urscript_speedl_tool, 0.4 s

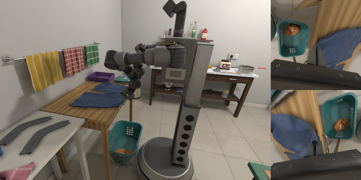R -34 565 1286, -49 86 12, 84 51 -20, 3. L -99 564 960, -50 86 12, -84 -51 20, 3. Base. Camera 714, 1 42 91, 100 -2 0

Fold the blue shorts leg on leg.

speedl(in_tool([0.001, 0.004, 0.001, -0.01, 0.01, -0.01]), a=5) # right
rq_move(254) # right
speedl(in_tool([0.000, -0.006, 0.003, 0.00, 0.00, 0.00]), a=5) # left
rq_move(254) # left
set_base([0.000, 0.000, 0.000])
